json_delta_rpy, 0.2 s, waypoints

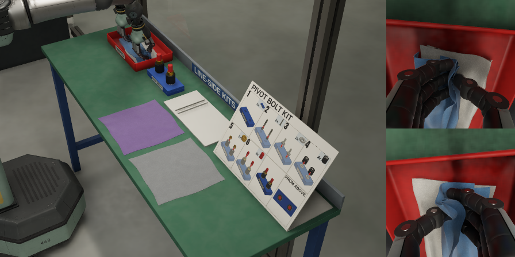R 673 -105 31, 18 0 -98, -98 3 -18, 0, tips 0 -8 143, 23 4 144, 0 9 148, -23 2 144. L 681 72 30, 17 0 -99, 99 -1 17, 2, tips 0 12 144, 23 -5 145, 0 -8 147, -23 -2 145. Base. Camera -166 -1887 1224, 40 65 -64, 85 -52 0

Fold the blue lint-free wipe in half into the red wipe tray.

{"right": {"position": {"x": 3.7, "y": -0.3, "z": -0.1}, "rotation": {"roll": 0.0, "pitch": -0.2, "yaw": -0.1}, "thumb": {"thumb_x": 0.0, "thumb_y": 9.6, "thumb_z": -4.7}, "index": {"index_x": 0.0, "index_y": -0.2, "index_z": -0.4}, "middle": {"middle_x": 0.0, "middle_y": -12.9, "middle_z": -5.1}, "ring": {"ring_x": 0.0, "ring_y": -1.0, "ring_z": -0.3}}, "left": {"position": {"x": 2.9, "y": -0.1, "z": -0.1}, "rotation": {"roll": 0.1, "pitch": -0.1, "yaw": 0.0}, "grip": 0.00, "thumb": {"thumb_x": 0.0, "thumb_y": -12.2, "thumb_z": -5.5}, "index": {"index_x": 0.0, "index_y": 3.9, "index_z": -1.9}, "middle": {"middle_x": 0.0, "middle_y": 10.1, "middle_z": -4.6}, "ring": {"ring_x": 0.0, "ring_y": 3.8, "ring_z": -1.8}}, "base": {"forward": -0.1, "left": 0.0, "turn_left": 0.0}}
